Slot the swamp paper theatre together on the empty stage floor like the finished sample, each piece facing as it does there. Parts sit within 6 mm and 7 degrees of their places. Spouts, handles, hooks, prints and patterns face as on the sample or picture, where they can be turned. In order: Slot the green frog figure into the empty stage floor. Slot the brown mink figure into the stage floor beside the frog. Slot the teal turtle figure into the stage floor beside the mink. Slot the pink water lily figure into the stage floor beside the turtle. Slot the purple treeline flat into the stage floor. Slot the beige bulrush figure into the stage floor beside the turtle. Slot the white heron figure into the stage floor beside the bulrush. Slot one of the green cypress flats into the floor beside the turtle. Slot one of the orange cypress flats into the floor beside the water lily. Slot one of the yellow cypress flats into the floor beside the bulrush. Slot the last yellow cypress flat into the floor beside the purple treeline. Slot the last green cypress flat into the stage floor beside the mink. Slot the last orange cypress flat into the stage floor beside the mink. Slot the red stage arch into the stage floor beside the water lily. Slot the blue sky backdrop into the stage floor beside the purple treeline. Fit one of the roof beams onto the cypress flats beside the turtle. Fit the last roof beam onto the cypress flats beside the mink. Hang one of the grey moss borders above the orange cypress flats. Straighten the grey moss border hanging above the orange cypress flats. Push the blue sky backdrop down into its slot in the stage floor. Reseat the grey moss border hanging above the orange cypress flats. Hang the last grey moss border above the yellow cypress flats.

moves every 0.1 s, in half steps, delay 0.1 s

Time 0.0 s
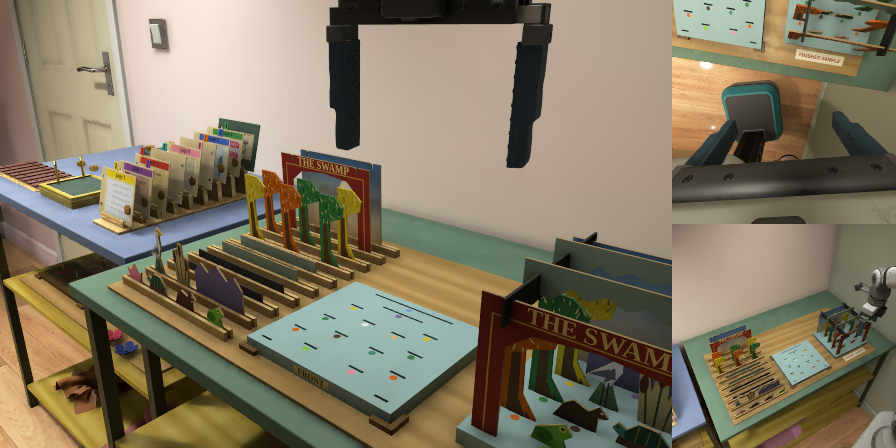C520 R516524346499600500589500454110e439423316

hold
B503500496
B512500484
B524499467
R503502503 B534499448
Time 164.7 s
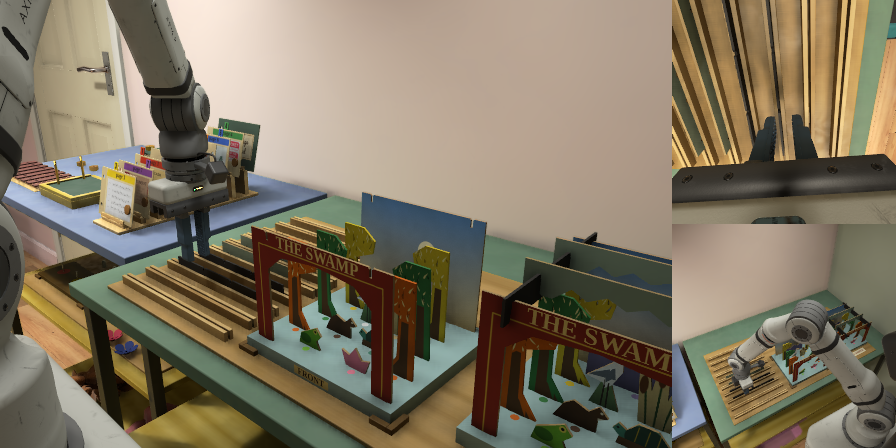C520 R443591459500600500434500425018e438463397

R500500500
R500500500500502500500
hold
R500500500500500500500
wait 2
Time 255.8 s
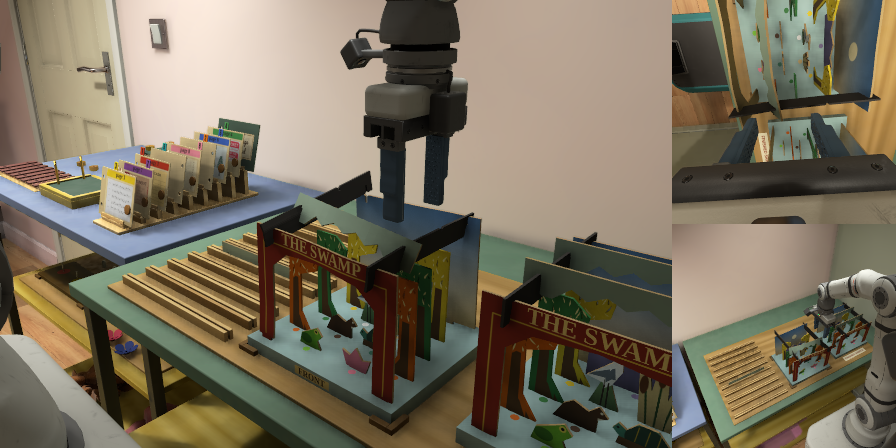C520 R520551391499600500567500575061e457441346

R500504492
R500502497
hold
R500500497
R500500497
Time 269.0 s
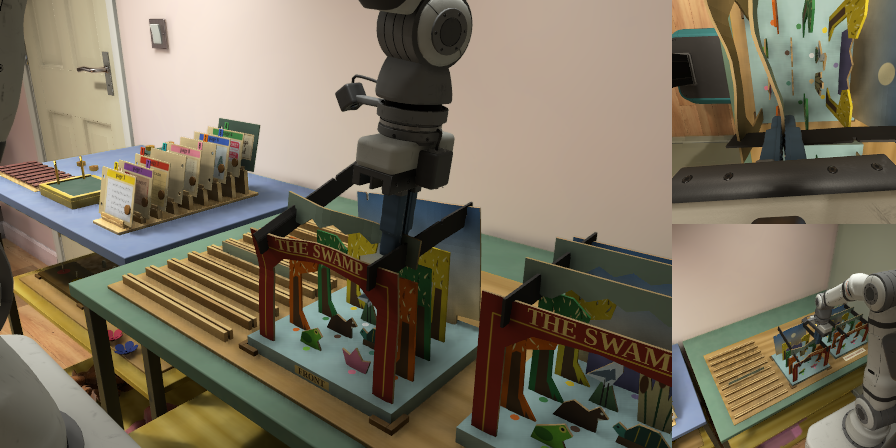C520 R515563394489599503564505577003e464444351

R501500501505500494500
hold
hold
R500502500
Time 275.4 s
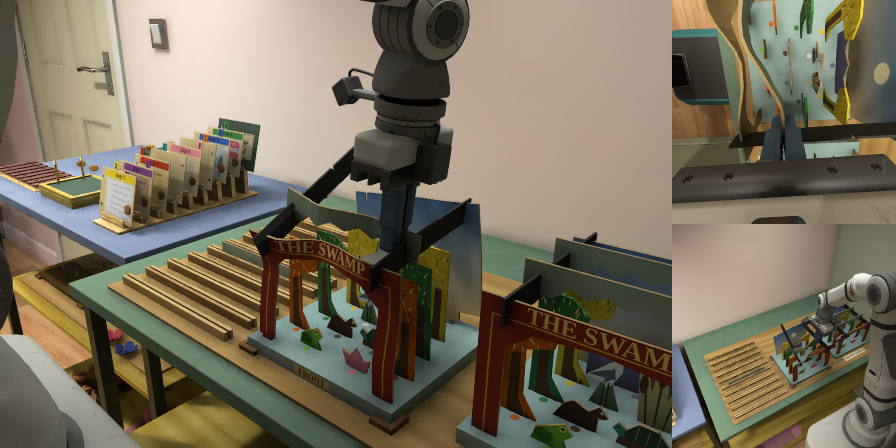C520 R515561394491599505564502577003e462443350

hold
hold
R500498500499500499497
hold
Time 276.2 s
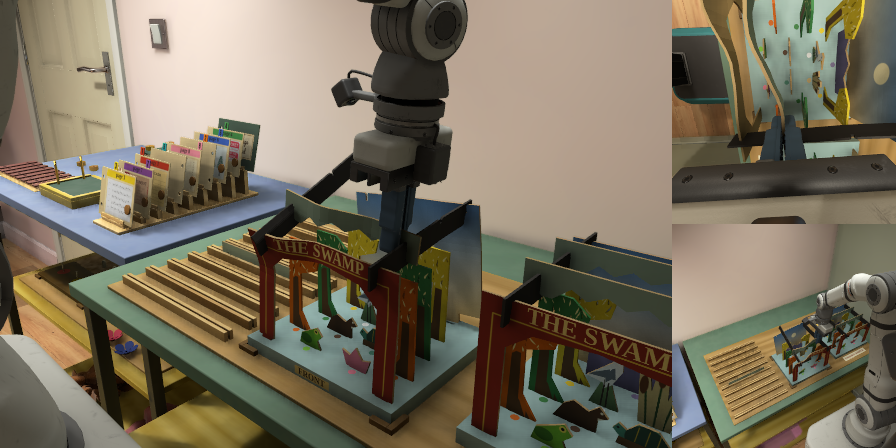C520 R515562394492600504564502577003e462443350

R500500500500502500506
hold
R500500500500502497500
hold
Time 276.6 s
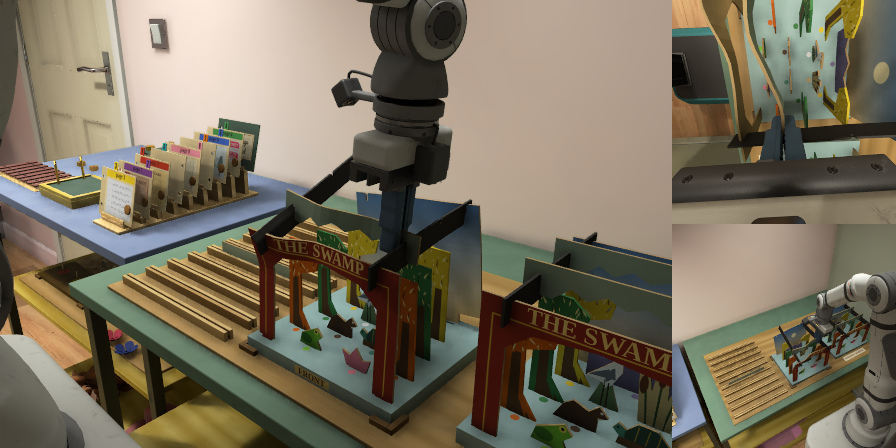C520 R515562394492600504565502576003e462443350

R500502500500500497500
R503502500498500496500
hold
R503502500498502496500
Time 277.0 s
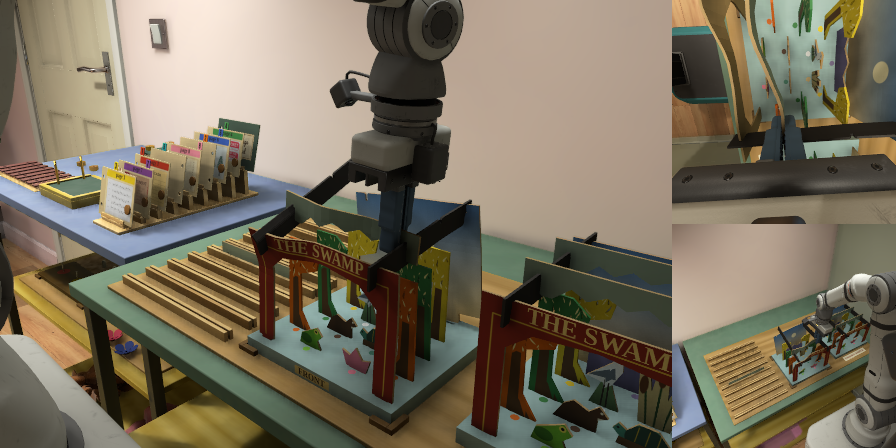C520 R515562394493600504565501576003e461443350

R500500500498502496500
R500500500
R500500500498500496500
R503500500498500496500
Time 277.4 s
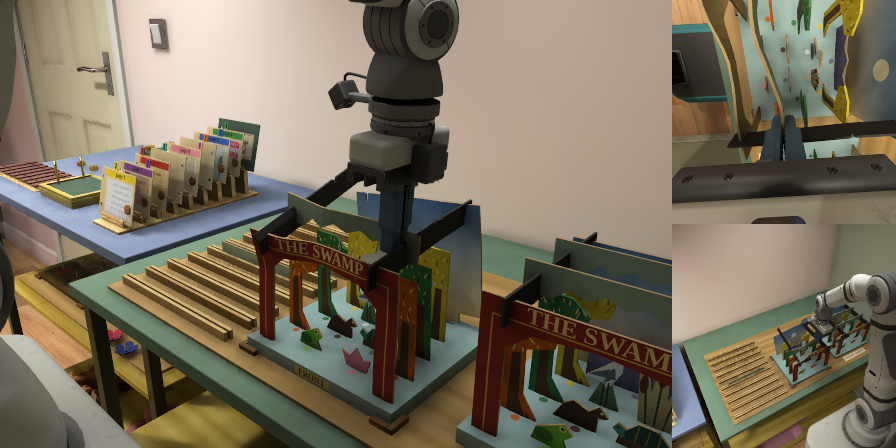C520 R515562394495600503566501575003e461443350

hold
hold
hold
hold
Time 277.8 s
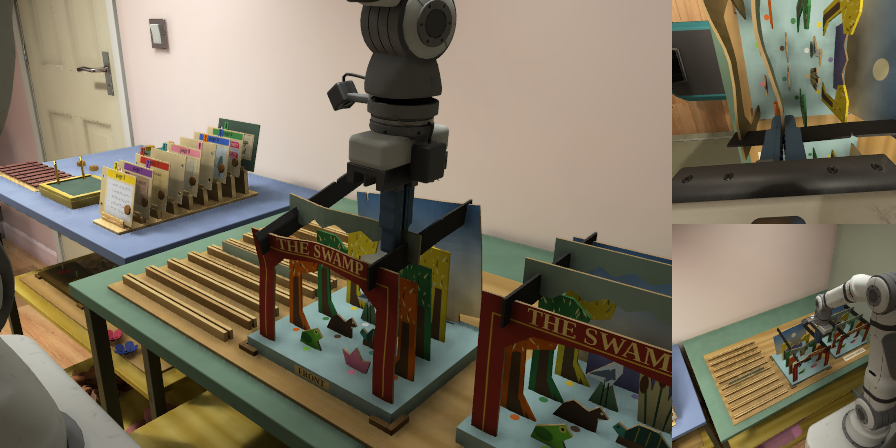C520 R515562394496600503566500575003e460443350

R500502500500502497500
hold
R500500500498500496500
hold
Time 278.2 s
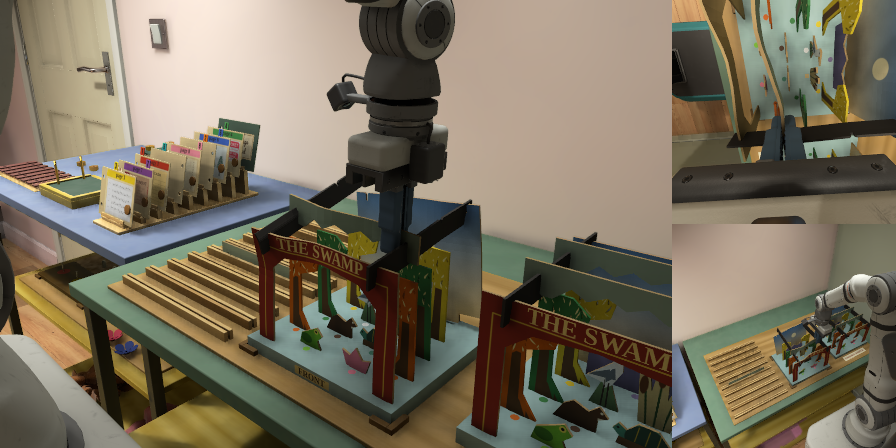C520 R515562394497600503566500575003e460443350

R501502499498500496500
R501502499500502494500
hold
R500502500497500495500
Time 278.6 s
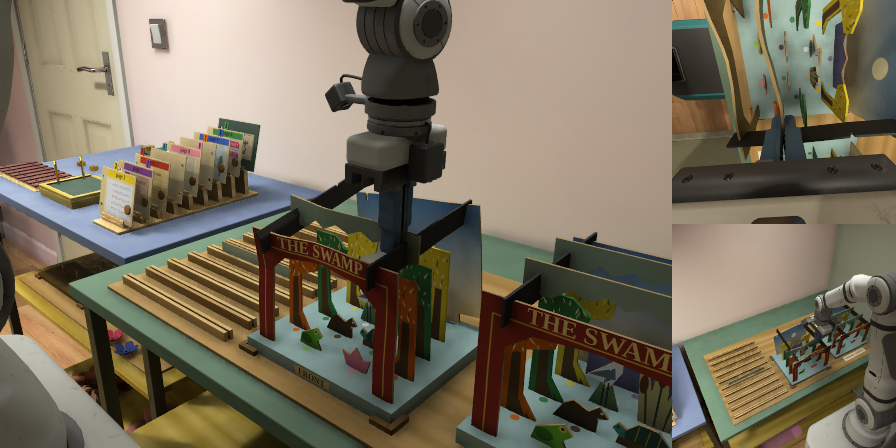C520 R515562394498600503566499575003e460443350

R501502499497500495500
hold
R501502499
R503502500497500495500
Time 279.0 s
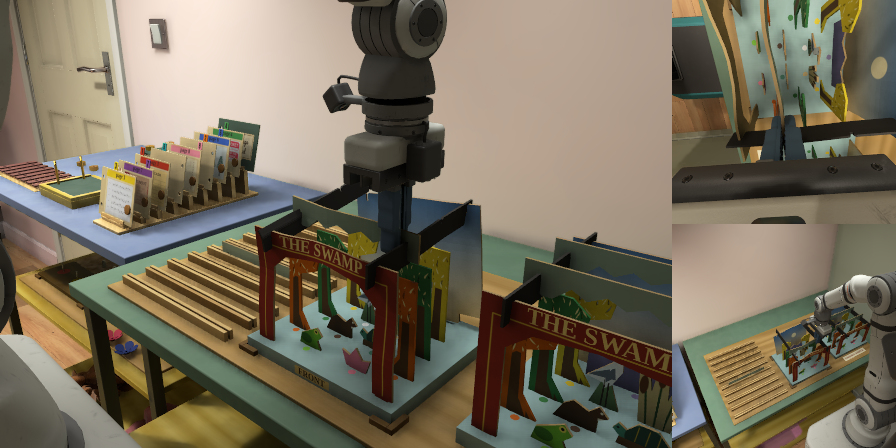C520 R515562394500600502566498575003e459442350

hold
hold
hold
hold
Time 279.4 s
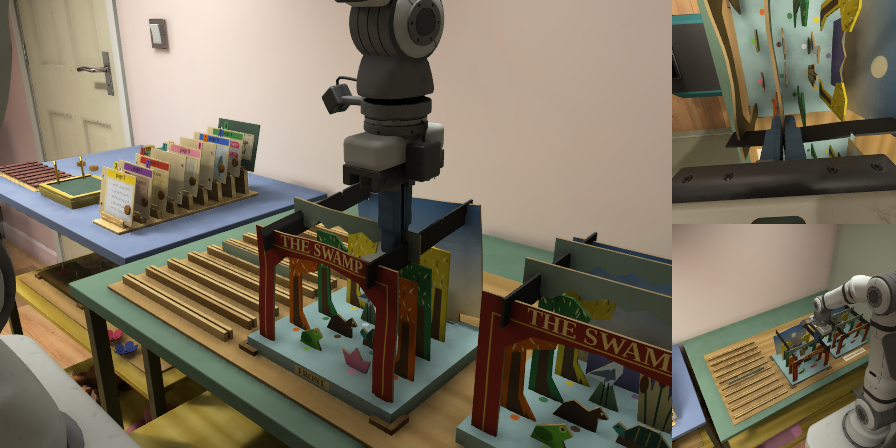C520 R515562394501600502566498575003e459442350

hold
hold
hold
R500500500501500499500
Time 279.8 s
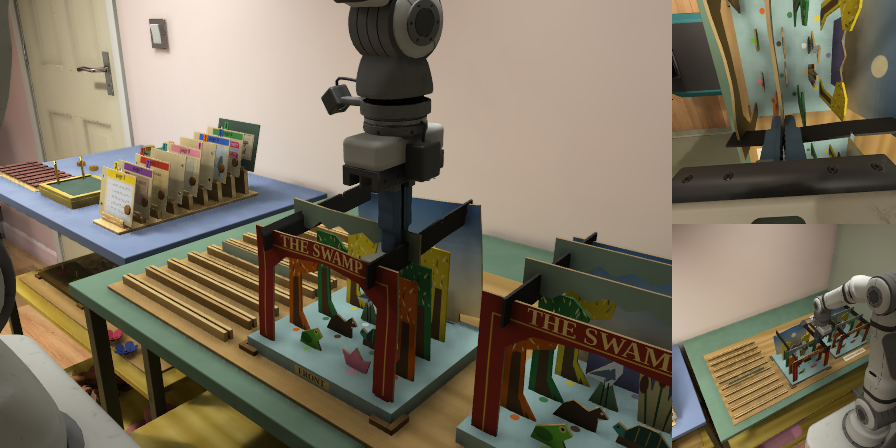C520 R515562394502600501566498575003e459442350

hold
R499500499501500501500
hold
hold
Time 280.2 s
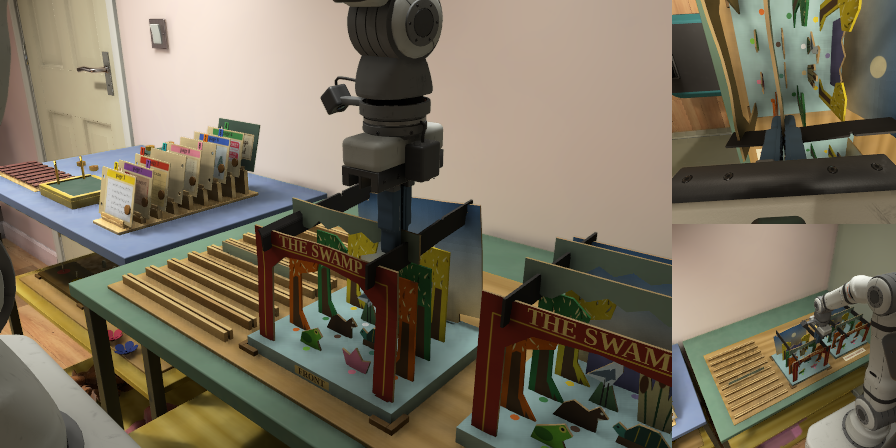C520 R515562394502600503566497575003e459442349

R500500500501500501500
hold
hold
hold
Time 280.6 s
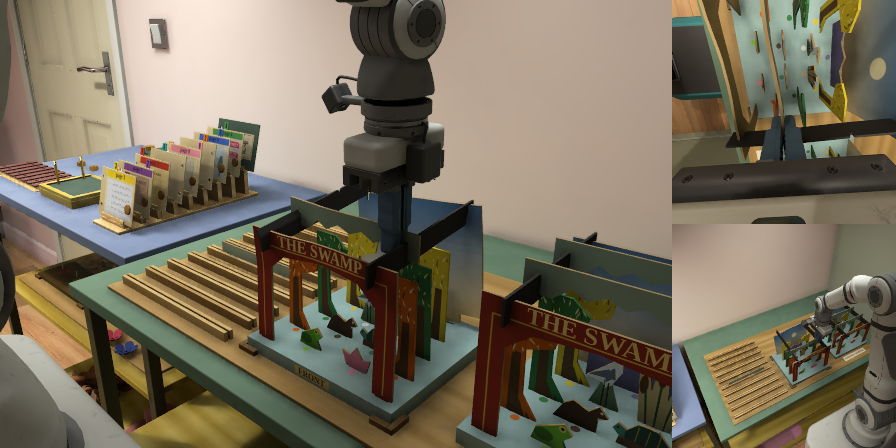C520 R515562394501600504566497575003e459442349

R500500500499500501500
R500502500
R500502500500500503500
hold
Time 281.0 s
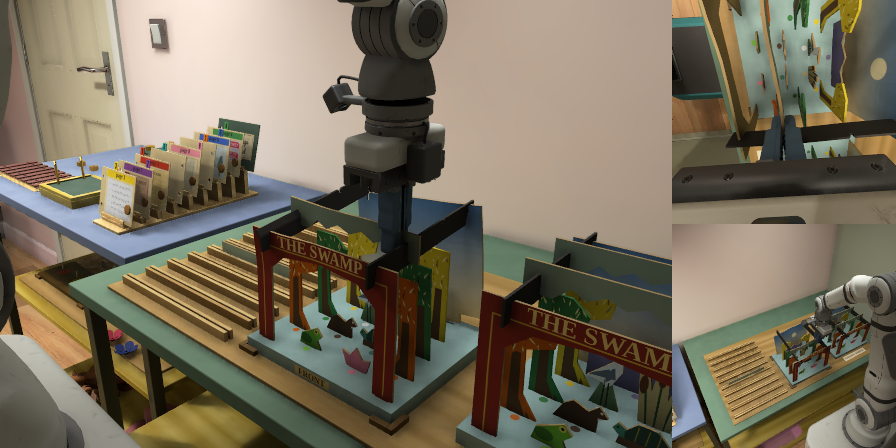C520 R515562394500600503566498575003e459442349

hold
hold
R500502500500500500510
R500502500500500500506
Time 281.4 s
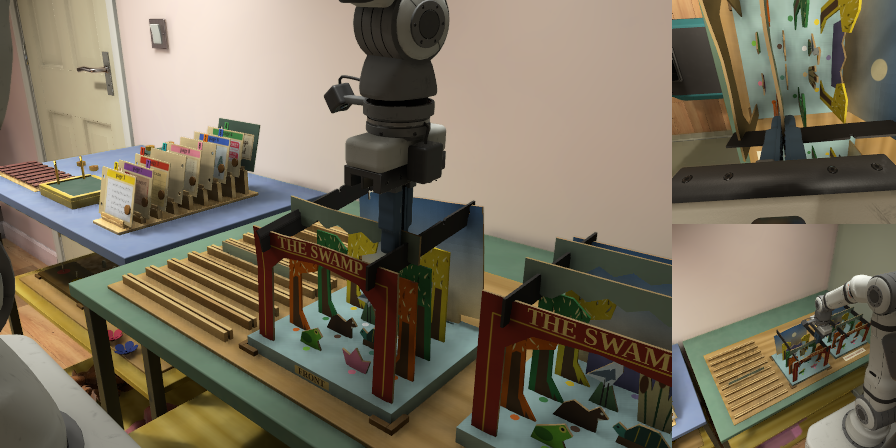C520 R515562394499600503566498575003e460442349

hold
hold
hold
hold
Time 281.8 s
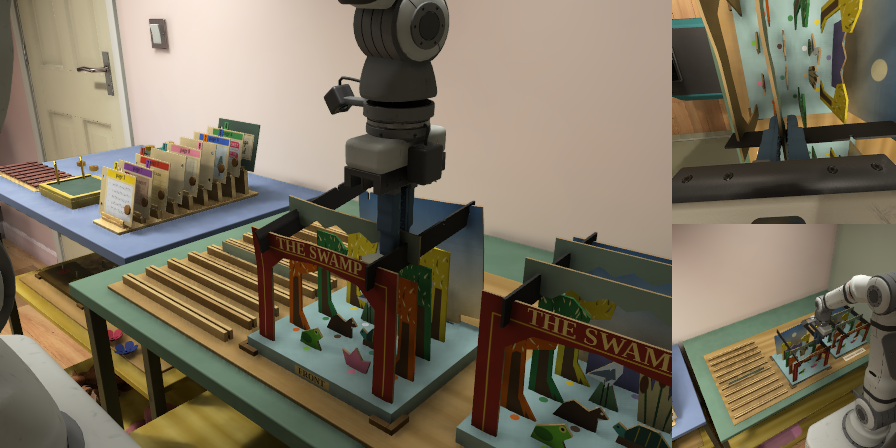C520 R515562394499600503566498575007e460443350

hold
hold
R500498500
R500492500500500500511
R500482500
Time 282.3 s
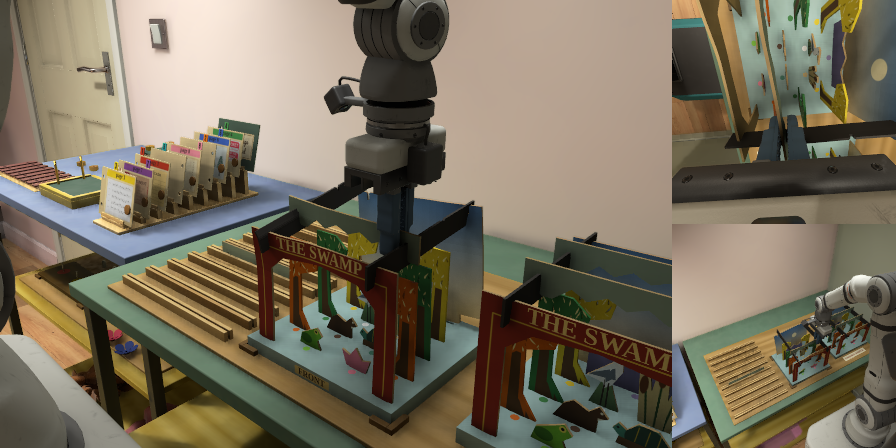C520 R515562394499600503566498575007e460443350

R500472500500500500512
R499462499
R499454499500500500504
R493454502
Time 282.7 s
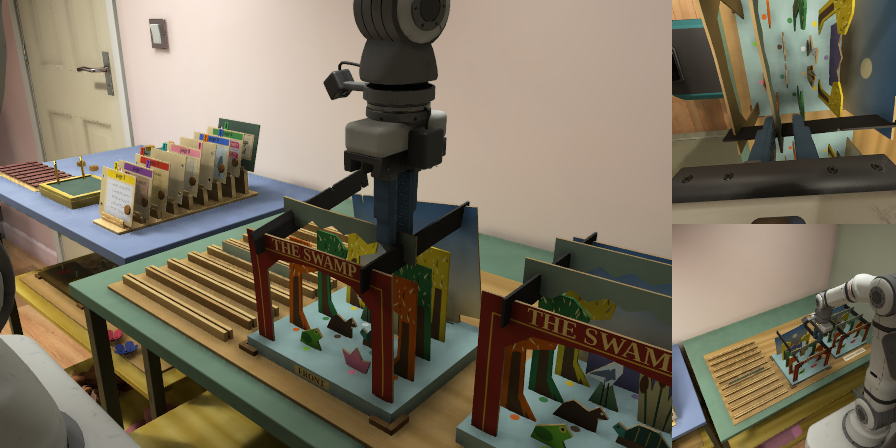C520 R515557394499600503566498575019e457441348

R482460508500500500510
R460476521499500501500
R441490533497500500512
R427500539
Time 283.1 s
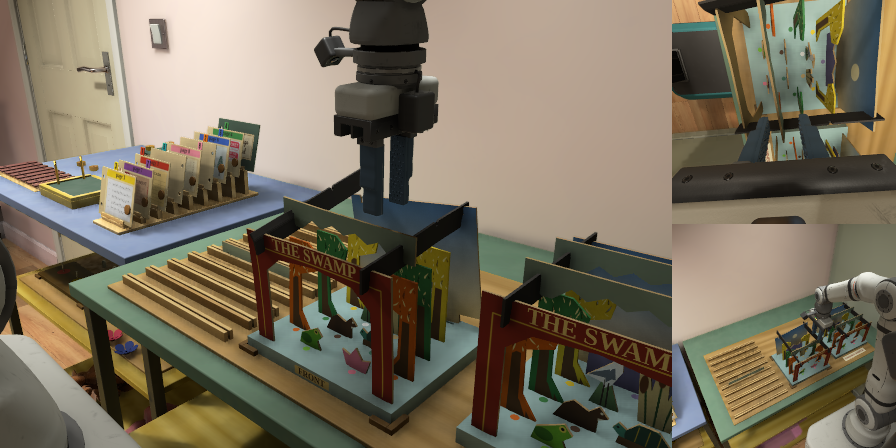C520 R512549396499600503567498575033e452440345

R423502541497500500513
R423502541
R428502538497500500507
R446502530
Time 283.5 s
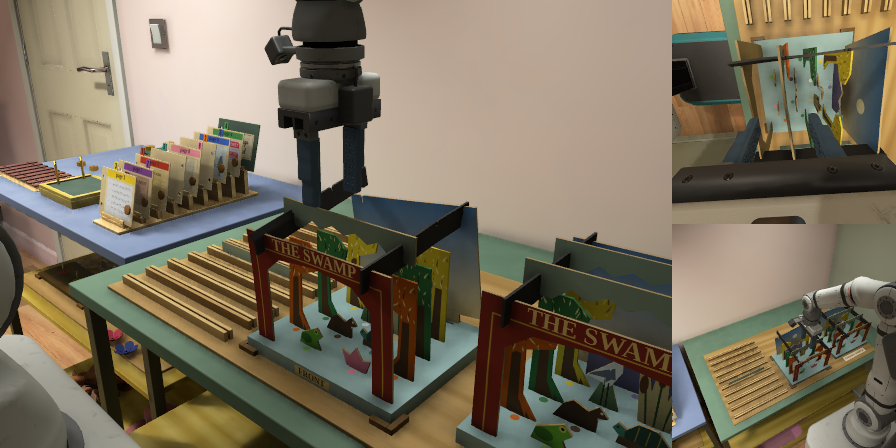C520 R497550404500600501566500575055e447439345

R466500520
R482500511
hold
R496500502
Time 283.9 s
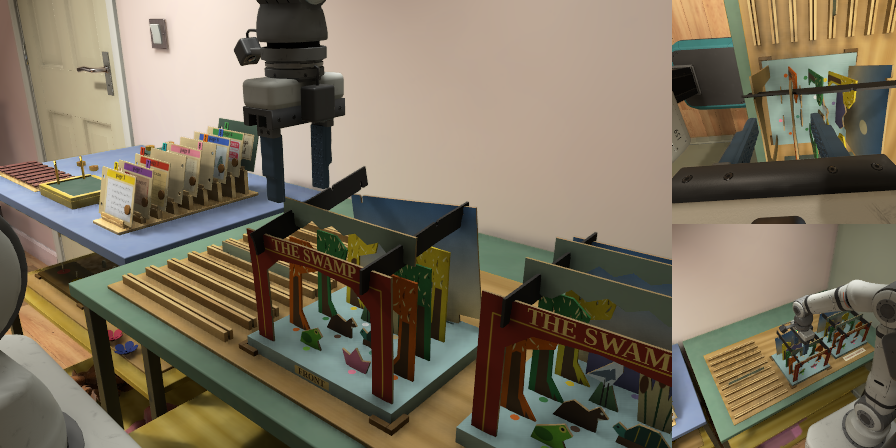C520 R489550409500600500566500575060e445439346

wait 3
R500500500
hold
hold
R513500504500500500497
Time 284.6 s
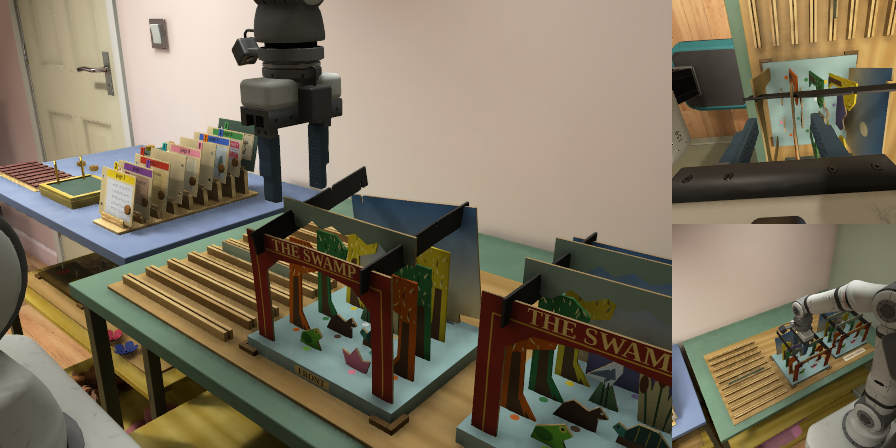C520 R488550409500600500566500575060e444439346

R529498510
R553498518501500499496
R569498525501500499496
R584498529
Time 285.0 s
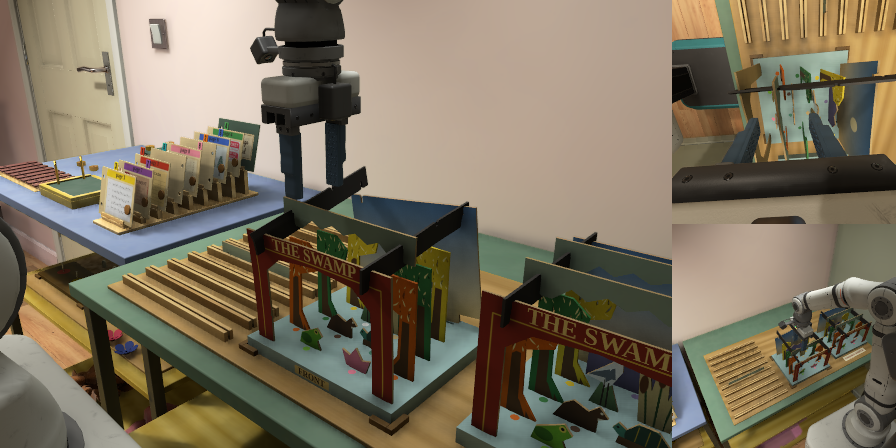C520 R495550412500600501566499575053e447440348

R590500532501500499496
R590504532
R584508532503500497496
R575514533
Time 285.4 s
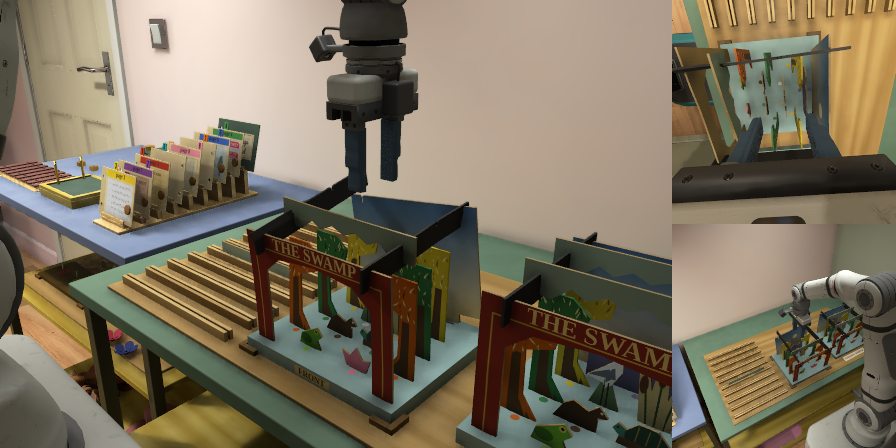C520 R513550418500600501566499575046e457444356

R564520531503500497496
R547518523
R529514515501500499496
R513506509
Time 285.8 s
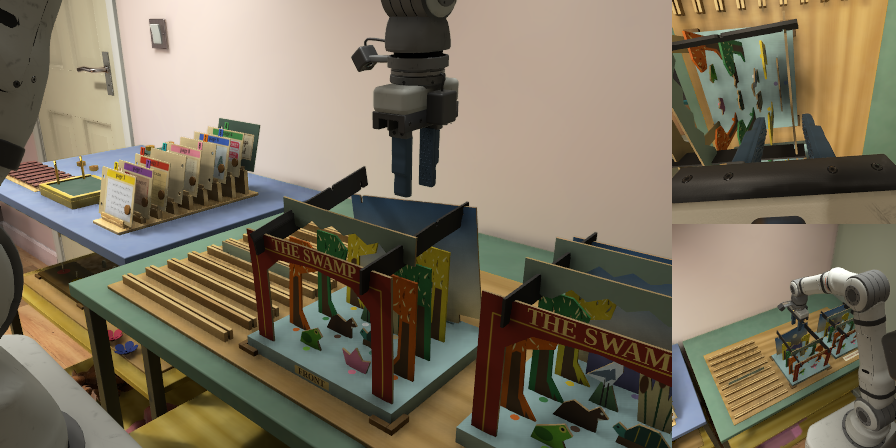C520 R525554423501600502566497575038e466449363

R507502504501500499496
R504500501
R501500501500500500496
hold
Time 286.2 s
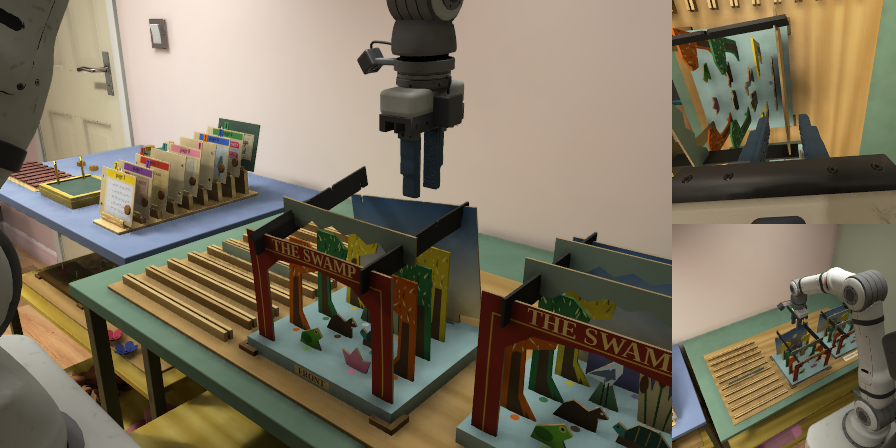C520 R526554424502600503566496575030e468450364

R500500500499500499497
hold
R500500500
hold
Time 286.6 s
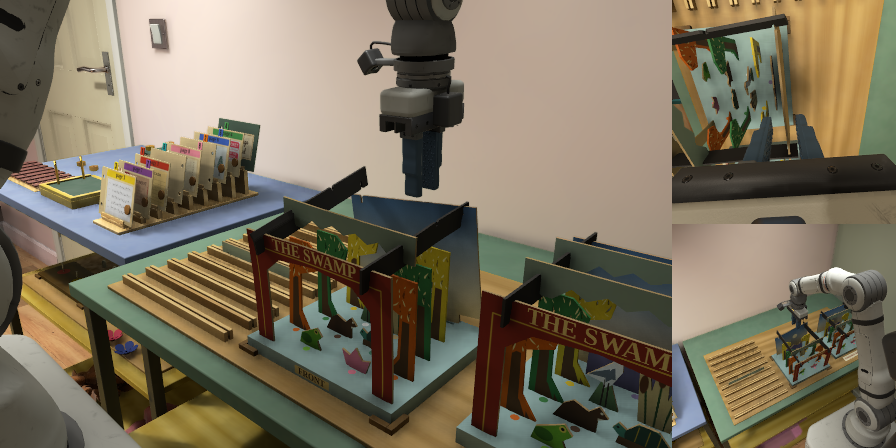C520 R526554424502600502566497575026e468450365

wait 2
R500502500500500497497
R499504501495498493500
R499506501491498489500
R499506501491496486500
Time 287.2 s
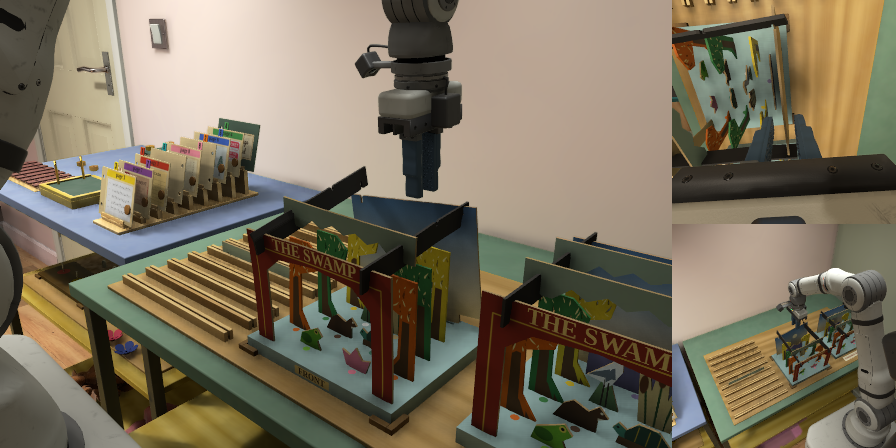C520 R526555424505600500566496575023e468450365

R501508501494498489500
R500508500497498495500
R501510501499500499497
R501512499
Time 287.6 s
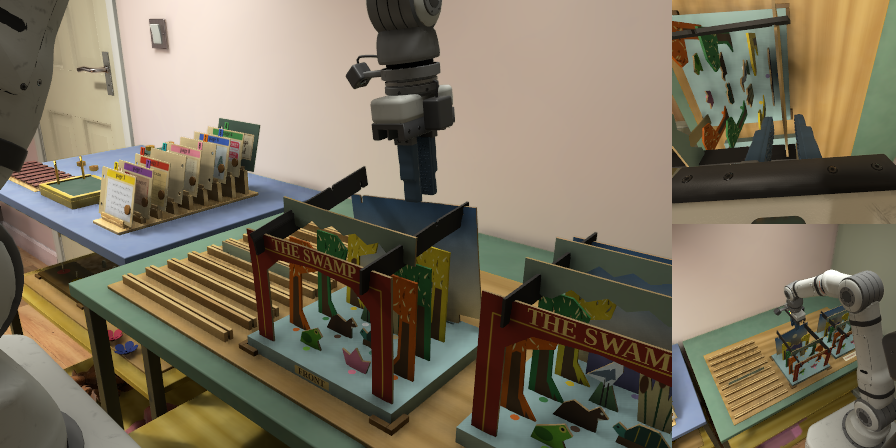C520 R526557425511599496564495576020e467450367

R501510499
R501510499
R503510500
R501512499
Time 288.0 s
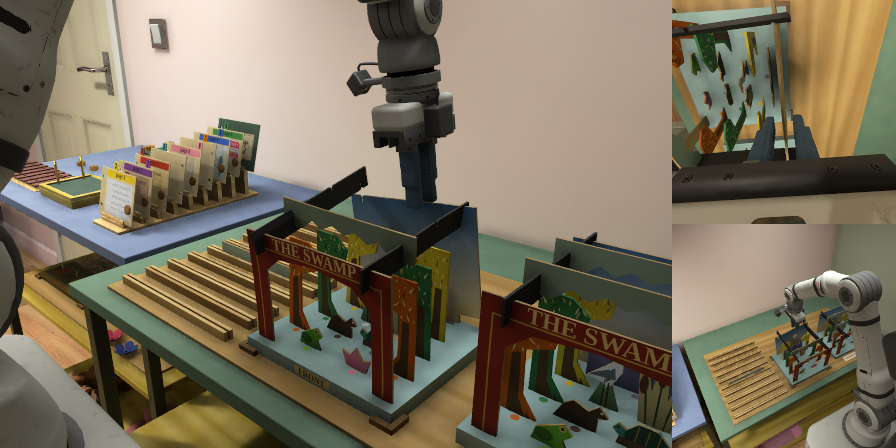C520 R527559424511599496564496576020e467451368

R500510500500500500497
R500510500
R500510500
R501512499
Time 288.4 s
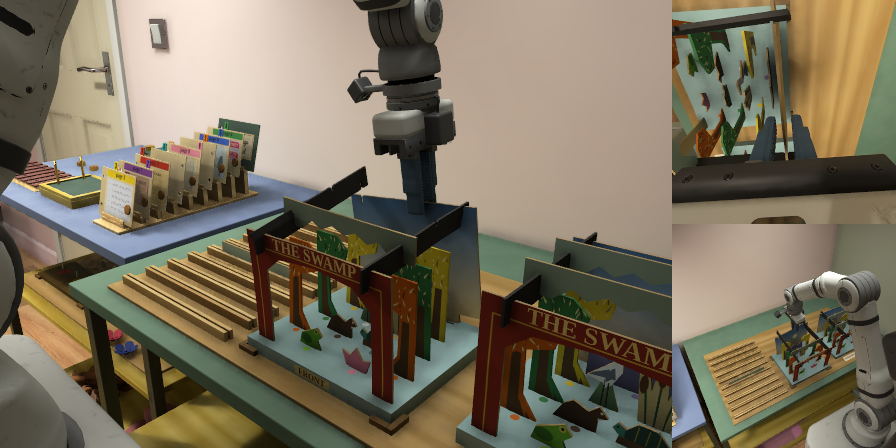C520 R527561424511599496564495576017e468452368

R501510499
R501510499
R501510499
R501512501
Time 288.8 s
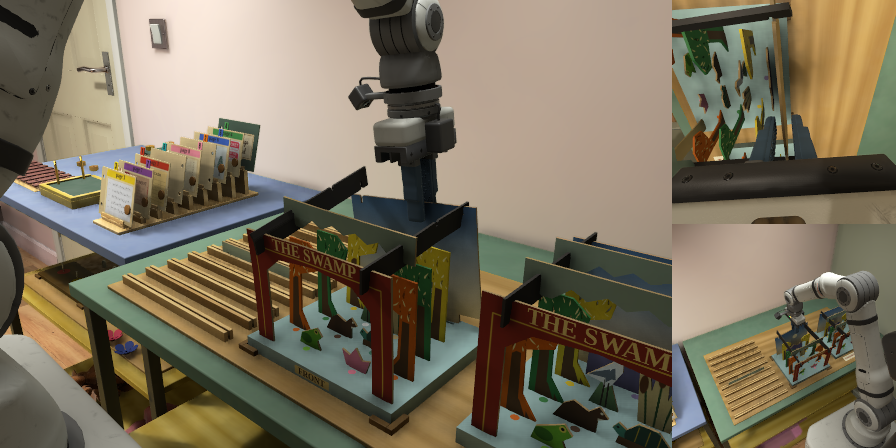C520 R527563424511599496564496576017e469452369

R501508501
hold
hold
hold
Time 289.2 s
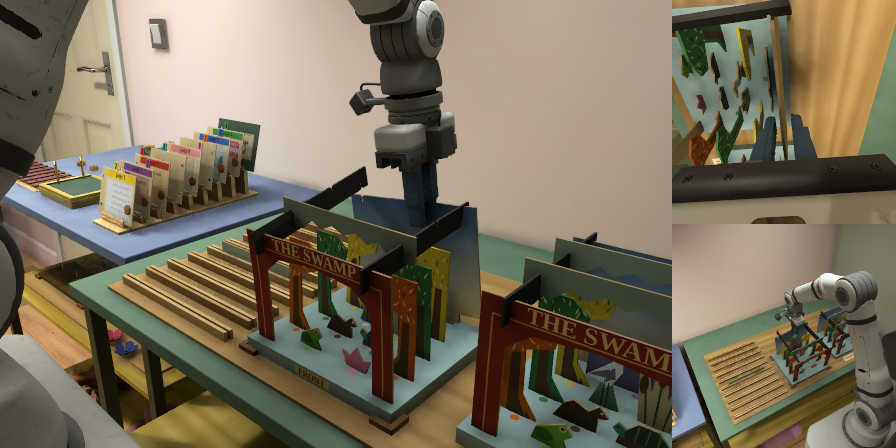C520 R527565424511599496564496576017e470453370

R500500500
R500500500500500500495
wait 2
R500500500500500500497
hold
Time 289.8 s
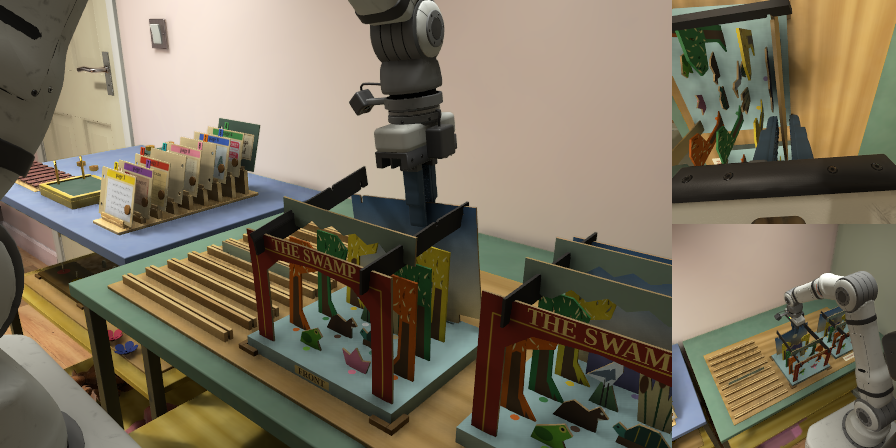C520 R527565424511599496564496576012e470453370

R499500499500500500497
hold
R500498500500500500497
hold
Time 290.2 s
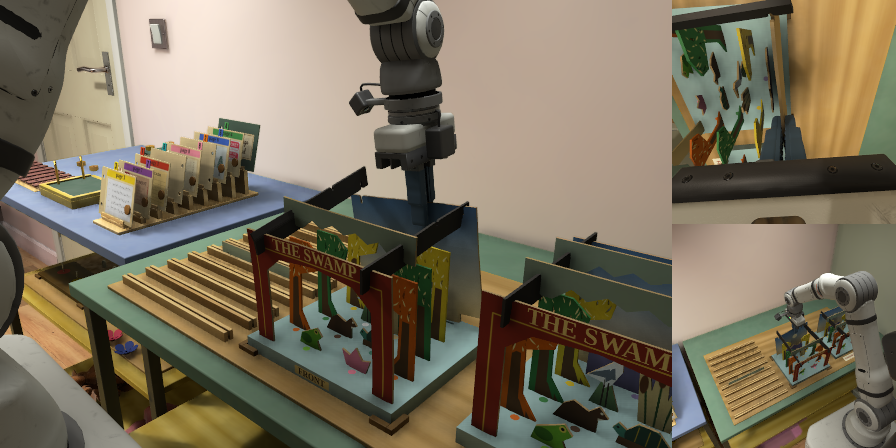C520 R527565424511599496565496576003e470453370

hold
R499500499500498500505
hold
hold
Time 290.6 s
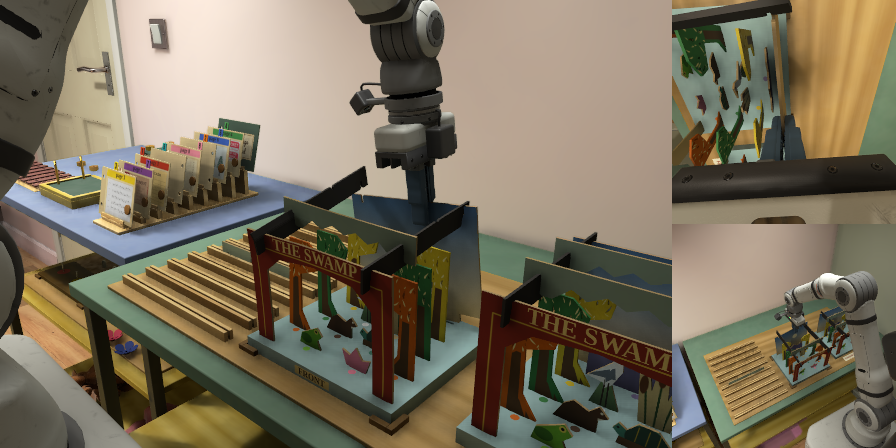C520 R527565424511599496565496576002e470453370

hold
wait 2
R500500500500500500500
R501498501499502501500
R503498503497502503500
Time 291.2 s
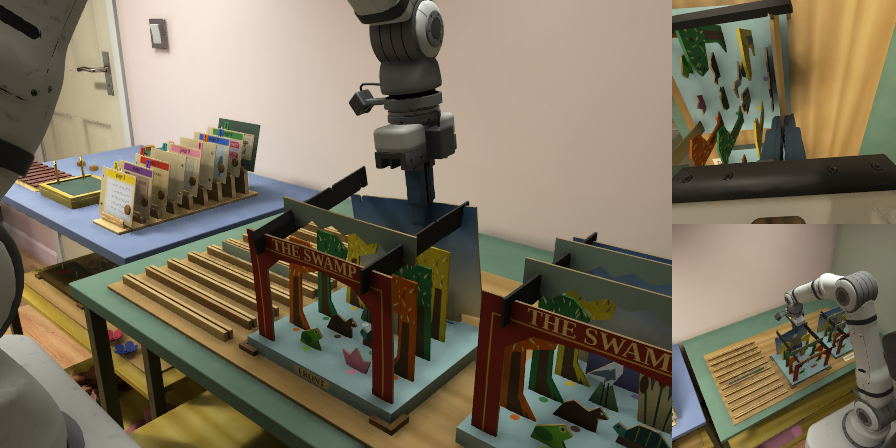C520 R527565424511599496565495576002e470453370

R503500503497504503500
R501500501
R500498503500502503500
hold
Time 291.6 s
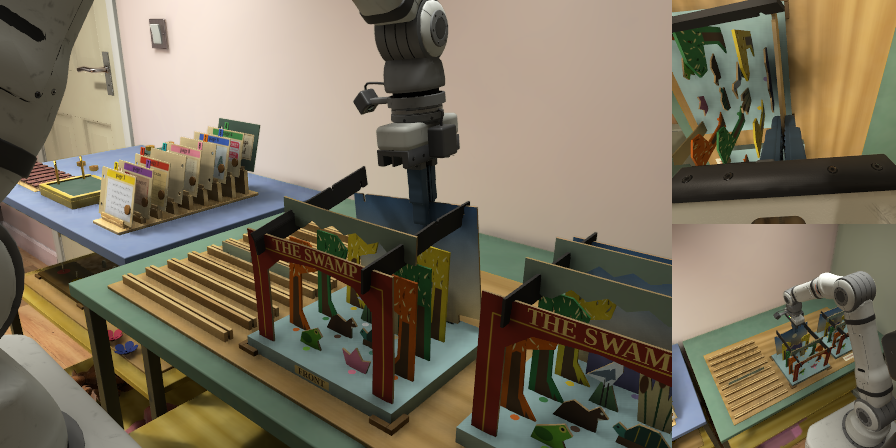C520 R528565425510599495566498575002e471454371

R500500503500500503500
R497500503
R497498503500500503500
R497498503
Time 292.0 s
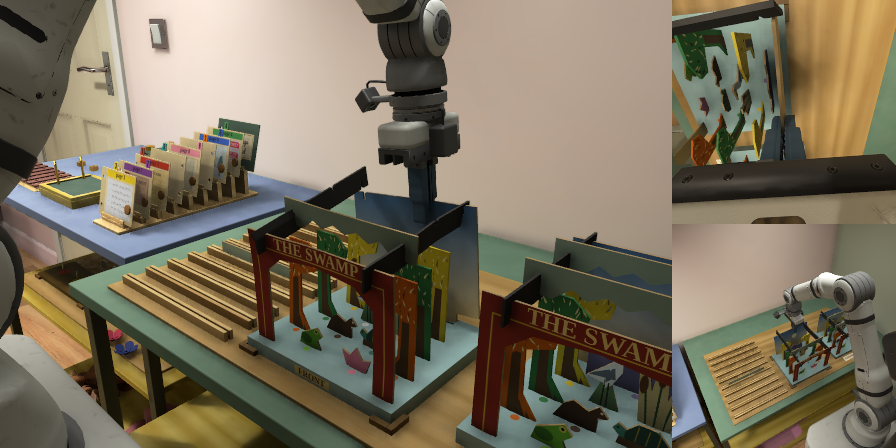C520 R528565425508600495567499575002e471454371

R500498503500500503500
R500498503500500503500
hold
R500500500
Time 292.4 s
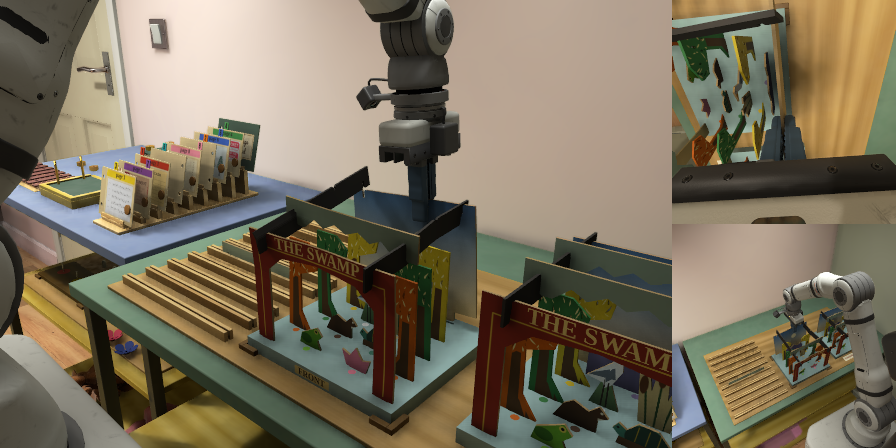C520 R528564426506600495567500575002e471454372

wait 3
R500500500
R500502500
R500504500
R500504500
R500504500
